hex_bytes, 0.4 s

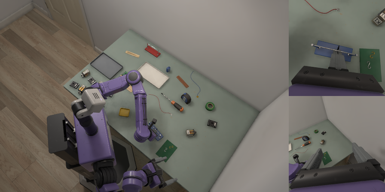R 118 1059 172, 77 56 32, 41 -5 -91, 94. L 73 1378 458, 38 86 34, 67 0 -75, 2. Base. Camera 1415, 1 89 46, 100 -1 0

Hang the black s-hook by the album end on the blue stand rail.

8008008008008008000008127FC7A9800800800F4F800800800
